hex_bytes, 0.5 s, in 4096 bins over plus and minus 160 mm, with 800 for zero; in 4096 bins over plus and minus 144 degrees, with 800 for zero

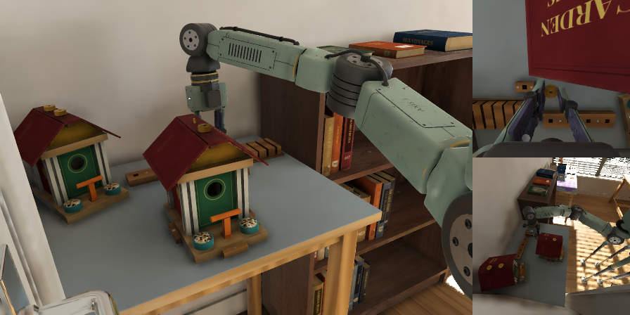R -70 325 793, 5 99 -10, -89 0 -45, 22. Base. Camera 432, -2 41 91, 100 4 0

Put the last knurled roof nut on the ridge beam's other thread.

9B389F20C8038057DBFFF800800800
